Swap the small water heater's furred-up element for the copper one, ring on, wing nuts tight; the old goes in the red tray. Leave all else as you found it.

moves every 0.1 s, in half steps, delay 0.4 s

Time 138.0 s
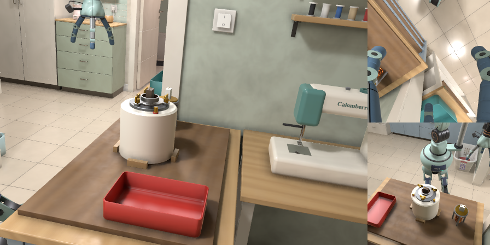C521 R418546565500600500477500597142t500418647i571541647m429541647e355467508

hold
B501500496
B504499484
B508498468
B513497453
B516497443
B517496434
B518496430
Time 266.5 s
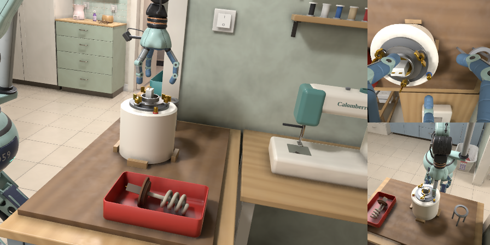C521 R481558505500600500564500577102t500440647i551529647m449529646e397477497

R500520500
hold
hold
hold
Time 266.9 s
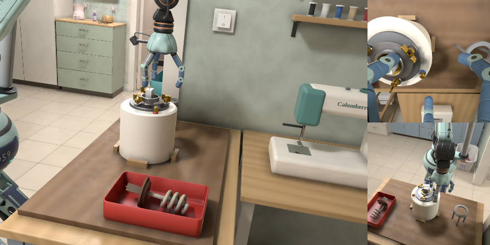C521 R485562508499600500566501575105t500440647i552530647m447530647e402480499

R487500505
R477500514500502498500
R483498533
R498500549500500500500
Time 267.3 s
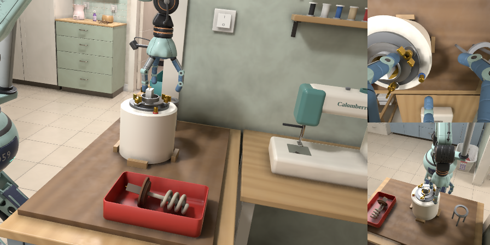C521 R485565508500600500566500576105t500440647i552530647m447530647e402480499

R520500549
R541500531t500504500
R543502499t500505500
R534502466t500505500
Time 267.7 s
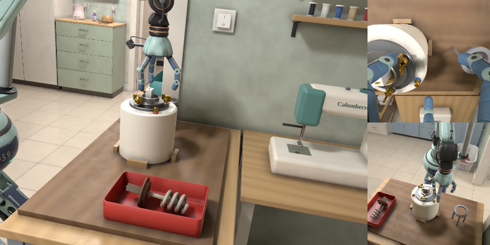C521 R482565513501600500566500575106t500437647i552530647m447530647e400478499

R507502446t500502500
R480500447
R459500469t500498500
R453500498t500495500
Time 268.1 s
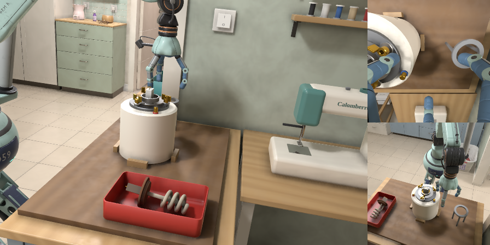C521 R489565516500600500566500575104t500440646i552530647m447530647e405483502

R467500530t500494500
R489500553t500494500
R518502553t500497500
R538502541
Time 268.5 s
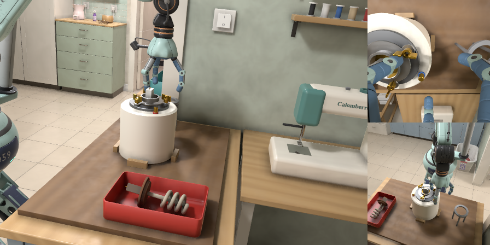C521 R484565508501600500566499575101t500445647i552530647m447530647e402480499

R545502507t500504500
R536500475t500506500
R510500451
R487500444t500503500
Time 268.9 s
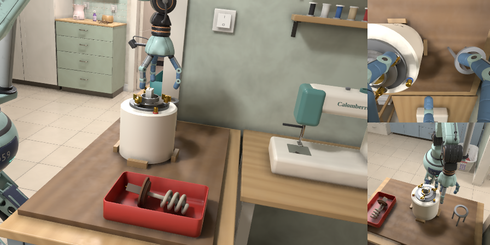C521 R484565517500600500566500575109t500434646i552530647m447530647e401480501

R465500464
R453500492t500496501
R464500527t500495501
R483500550t500494500
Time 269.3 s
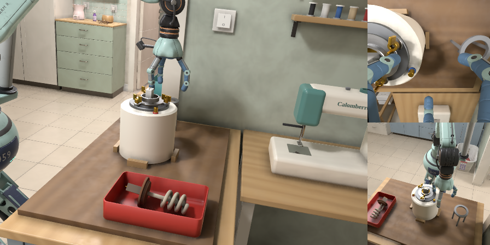C521 R489565511500600500566500575103t500443646i552530647m447530647e406483500

R511502555
R534502544
R544502513t500504500
R541500480t500506501
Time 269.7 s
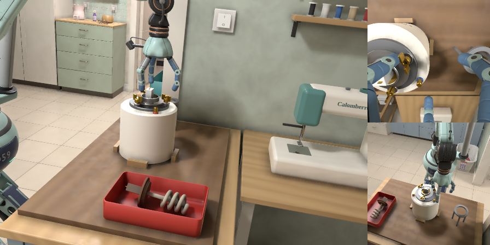C521 R482565511501600500566500575105t500439647i552530647m447530647e400479499

R520500455t500506501
R491500445t500504500
R466500458
R454500484t500497500
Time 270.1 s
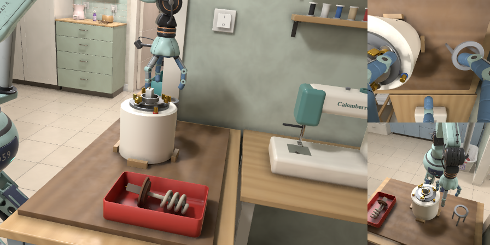C521 R488566517500600500566500575107t500436646i552530647m447530647e405482502

R461498518t500494500
R478500546t500493500
R505500556t500495500
R531500549t500499500
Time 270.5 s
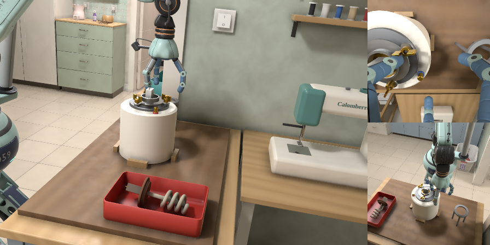C521 R485566508501600500566499575101t500446647i552530647m447530647e403481499

R543502519
R543502489t500505500
R523500460t500506500
R499500447t500505500
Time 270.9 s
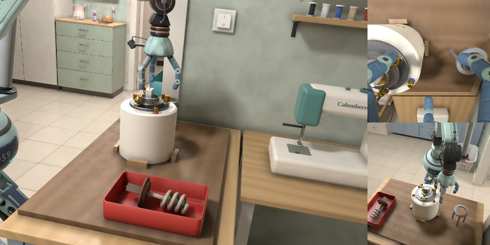C521 R483565516500600500566500575108t500434646i552530647m447530647e401479501

R472500457
R455500478t500498500
R460500506t500495500
R473500529t500494500
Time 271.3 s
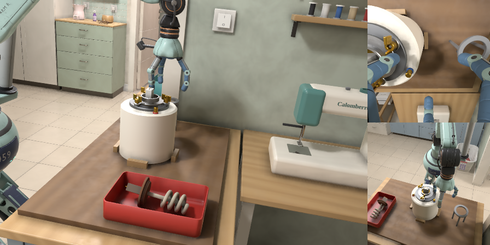C521 R490566512500600500566500575104t500441646i552530647m447530647e406484501

R490500539t500495500
R499500536t500497500
R501500525t500501500
Rt500505500
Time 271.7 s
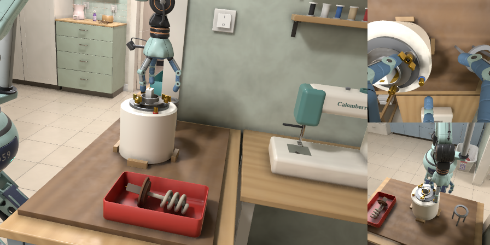C521 R482566509501600500566499575103t500442647i552530647m447530647e400479499

R501500506t500507501
Rt500509501
Rt500510501
R501496506t500511501
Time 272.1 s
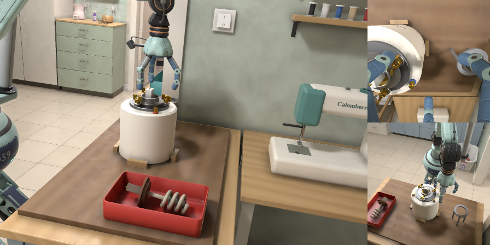C521 R482566515501600500566500576110t500432646i552530647m447530647e400479500

R499482504t500512501
R498466498500500500500t500506501i495497500m505497500
R491468486494496499500t500501500i490494500m511494500
R483480474491494496500t500495500i490494500
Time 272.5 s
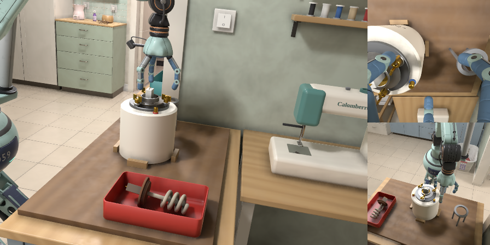C521 R482565515500600500566500575108t500434646i552530647m447530647e400479500

R478490469487492495500i490494500m511494500
R477496464486490497500i490494500m510494500
R478500467486490497500i490494500m510494500
R482500470486492497500i489494500m510494500
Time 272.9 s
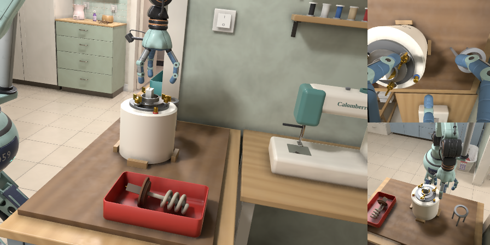C521 R480560512501600497564501577095t500440647i546527647m454527647e398477500

R487498483i489494500m510494500
R495500495498498500500i489494500m511494500
Ri489494500m511494500
Ri489494500m511494500
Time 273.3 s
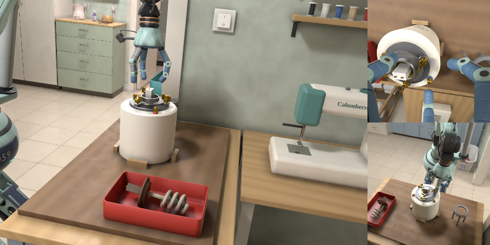C521 R476559505505599488559507580080t500437647i535520647m465520647e391474499

Rt500503500
Rt500516499i491494495m509495495
Rt500509500i496497500m504498500
Rt500514500
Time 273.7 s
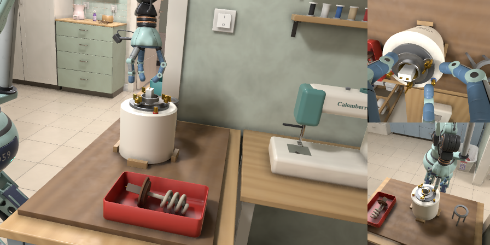C521 R474559503505599486558509581061t500437647i523513647m477513647e390473498

Rt500512500i500500502m500500502
Rt500512500
Rt500512500
Rt500512500
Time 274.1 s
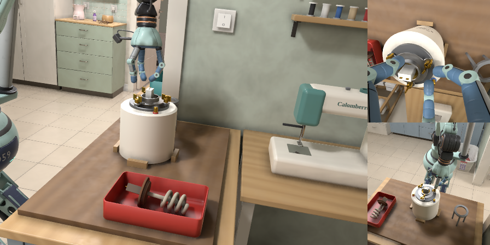C521 R474559503505599486558509581041t500448647i515508645m485509645e390473498

Rt500513500
Rt500513500
Rt500513500
Rt500506497i492496496m508495496
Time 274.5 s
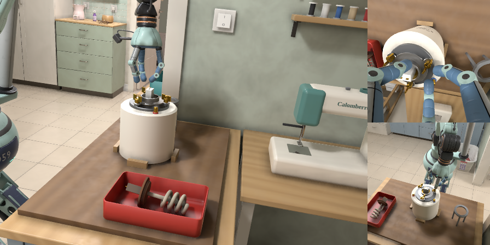C521 R474559503505599486558509581031t500463647i515508647m485509646e390473498

Rt500517492i478487486m522487486
Rt500505498i495497498m504497498
Rt500512496i490494494m510494494
Rt500495504i509508505m492507505
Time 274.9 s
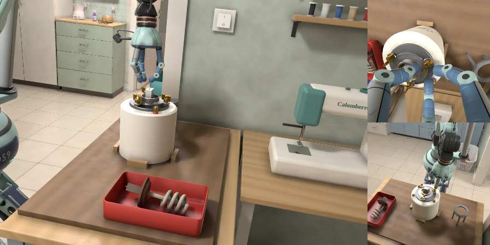C521 R474559503505599486558509581021t500479647i515508647m485509646e390473498

Rt500499501i500502500m501501500
Rt500495503i508506504m492506504
Rt500497502
hold
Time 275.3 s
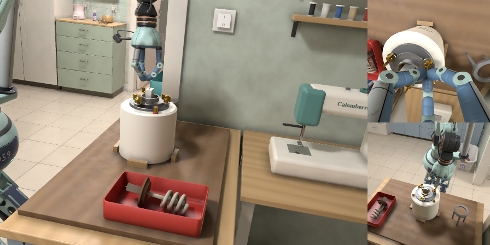C521 R474559503505599486558509581000t500489642i506502642m494502642e390473498

Rt500499501
Rm499501501
R500502500500502500500
R500518500500508500500
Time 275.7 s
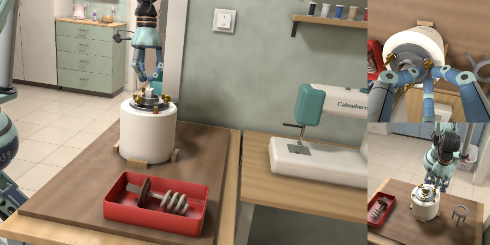C521 R474559503505599486558509581014t500484646i513507646m487507645e390473498

R500534500500514498500
R502536500
R500530500
R500518500
hold
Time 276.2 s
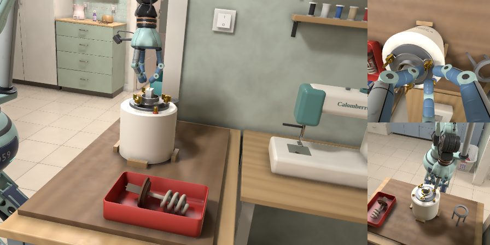C521 R474561503505599486560509580017t500483646i514508646m485508647e390473498

hold
hold
R502500498501536494500
R504500499502570488500
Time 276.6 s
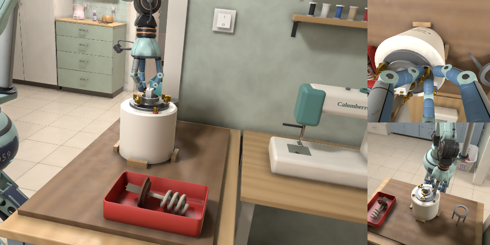C521 R475567503505599485563508577017t500483646i514508646m485508647e392474499

R506500499504582489500
R506500499504580489500
R506500499505582487500
R504500499505578487500
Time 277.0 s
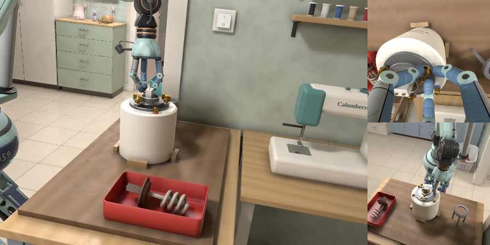C521 R475567503505599485577506564017t500483646i514508646m485508647e392474499

R504500499504564491500m498497500
R502500498504550493500t500503499m497496500
R502500498502544492500m496496500
R502500498502542492500t500504499
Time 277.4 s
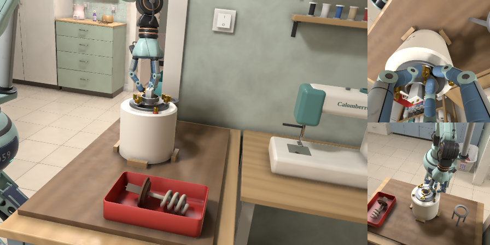C521 R476567503505599485600496508018t500481647i514508646m488511646e393475499

R502500498502540492500m495495501
R502500498504542493500t500505499
R502502498503542495500t500506498
R504502499503540495500m490492501
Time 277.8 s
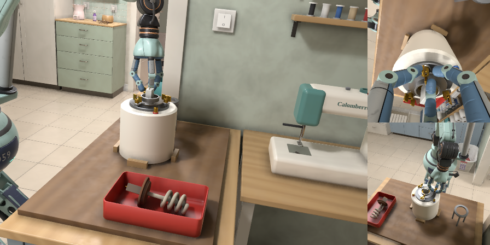C521 R477567502505599485595491471018t500481647i514508646m488511646e394475499

R504504501501530494500t500508497m487491502
R502502502500486502500t500509496m486491502
Rt500510496m484491503
Rm486493503
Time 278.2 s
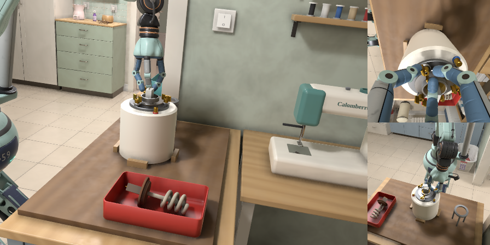C521 R477566502505599485582487444018t500479648i514508646m493513645e394475499

Rt500510496m486492503
Rm485492503
R500502498502510498500t500511495m484492503
R502504498503526496500m483491503
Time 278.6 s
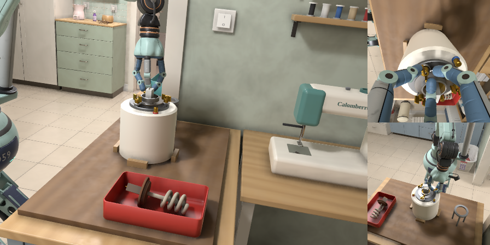C521 R477566502505599484583487446017t500480648i514508646m490511645e394475499

R502504498505538495500t500512495
R502504498506542493500t500512494m482491503
R502504498503538495500t500513494m481490503
R500504498503528496500m481489502
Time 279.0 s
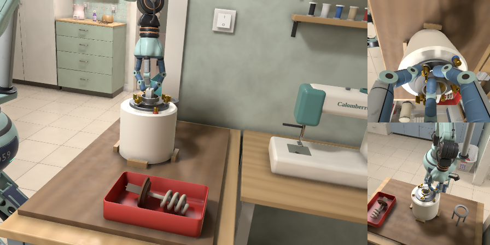C521 R477566502505599485580487442017t500480648i514508646m490511645e394475499

R500504498503520496500t500513494
R500504498500516498500m480488503
R500502498500514498500m480488503
R500502498503514496500t500514494
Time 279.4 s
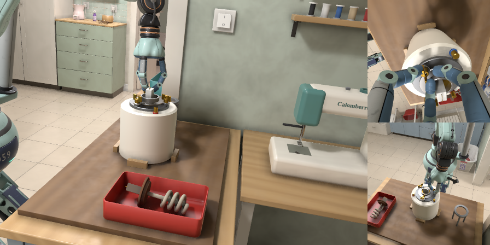C521 R477566502505599485562485423017t500481647i514508646m488511646e394475499

R500504498503516496500t500514493m479487502
R500504498502516498500
R500504498502516498500t500515493m478487503
R500500500500496500500m478486503
